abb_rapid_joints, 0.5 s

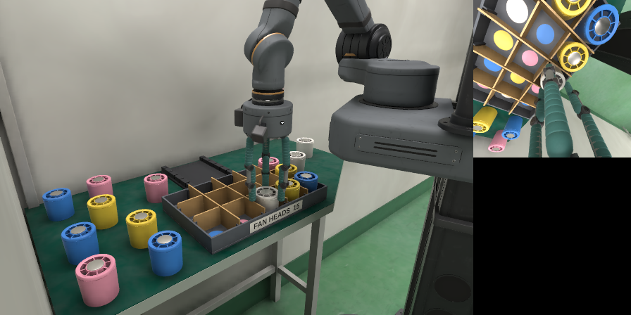R joints 49 -118 37 122 -6 25 94, 277 175 66, 0 -1 -100, -52 -85 1, 56. Torso joints 780. Base. Camera 10 747 389, 48 -80 -36, -86 -51 -1
MoveAbsJ [49.4,-118.0,37.2,121.6,-6.4,25.2,93.5], vmax, fine, tool0;
g_MoveTo 55.8;
Set_torso [780.5];
Set_base [0.0,0.0,0.0];

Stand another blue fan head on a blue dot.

MoveAbsJ [49.1,-117.8,35.6,121.9,-6.8,26.6,93.3], vmax, fine, tool0;
g_MoveTo 70.8;
